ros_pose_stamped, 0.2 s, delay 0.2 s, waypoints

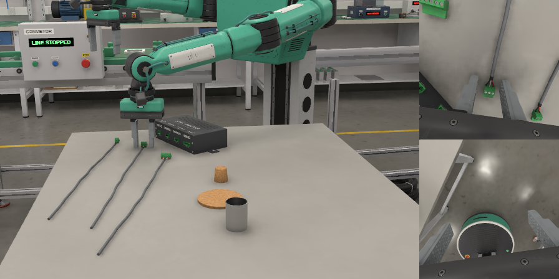R 683 -159 1033, 0 0 -100, 0 -100 0, 110. L 809 158 814, 0 -1 -100, 61 -79 1, 32. Camera 1709 1228 1238, -71 -65 -29, -67 74 -1
right_pose: {position: {x: 0.6827, y: -0.1592, z: 1.0334}, orientation: {x: 1.000, y: -0.001, z: -0.001, w: 0.000}}
right_gripper: {position: 0.1100}
left_pose: {position: {x: 0.8089, y: 0.1580, z: 0.8144}, orientation: {x: 0.946, y: 0.324, z: 0.001, w: 0.004}}
left_gripper: {position: 0.0320}

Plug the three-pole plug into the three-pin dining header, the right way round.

right_pose: {position: {x: 0.6824, y: -0.1588, z: 1.0332}, orientation: {x: 1.000, y: 0.000, z: -0.001, w: 0.001}}
left_pose: {position: {x: 0.8090, y: 0.1575, z: 0.8145}, orientation: {x: 0.945, y: 0.328, z: 0.001, w: 0.005}}
left_gripper: {position: 0.0000}
